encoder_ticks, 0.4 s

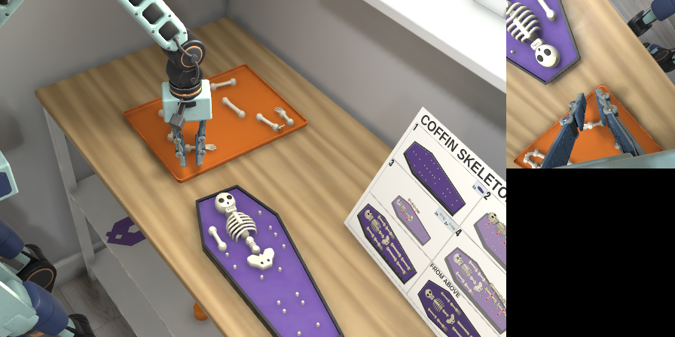R joints 29 38 14 113 -18 31 -64, 455 -134 883, -1 0 -100, -88 48 0, 21. Torso joints 410. Base. Camera -65 -1081 1930, 41 57 -71, 81 -58 1
2379,2481,2210,3338,1845,2400,1325,21,410,0,0,2048

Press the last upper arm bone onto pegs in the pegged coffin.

2164,2494,2162,3304,1903,2411,1612,21,410,0,0,2048
